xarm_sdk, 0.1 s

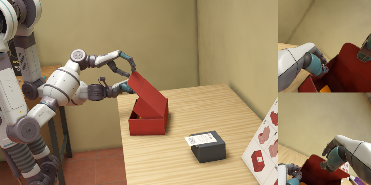R 566 38 263, 71 -6 -71, 70 -6 71, 23, tips 22 37 153, 30 80 154, 6 80 154. L 625 100 126, 88 -39 -26, -44 -88 -17, 0, tips 23 -47 153, 30 -67 154, 6 -63 154. Base. Camera 747 -1778 823, -7 93 -35, 100 5 -8
right.set_servo_cartesian([565.7, 38.1, 263.0, 135.0, -0.2, 85.3])
right.set_gripper_position(162)
right.move_thumb(21.6, 37.1, 153.2)
right.move_index(30.3, 80.1, 154.3)
right.move_middle(6.3, 80.2, 153.9)
left.set_servo_cartesian([625.2, 99.9, 125.5, -147.4, -72.0, -57.9])
left.set_gripper_position(0)
left.move_thumb(23.1, -47.1, 153.0)
left.move_index(30.2, -67.5, 154.3)
left.move_middle(6.2, -63.3, 153.9)
base.move(0.0, 0.0, 0.0)

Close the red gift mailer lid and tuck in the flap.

right.set_servo_cartesian([582.4, 37.3, 245.2, 135.0, -0.2, 85.4])
right.set_gripper_position(156)
right.move_thumb(21.5, 37.3, 153.1)
right.move_index(29.3, 78.7, 153.9)
right.move_middle(6.3, 80.3, 153.9)
left.set_servo_cartesian([625.6, 99.1, 121.5, -148.8, -71.4, -57.3])
left.move_thumb(18.9, -71.1, 143.0)
left.move_index(29.1, -51.0, 147.4)
left.move_middle(6.5, -60.0, 152.3)
base.move(0.2, 0.1, 0.0)
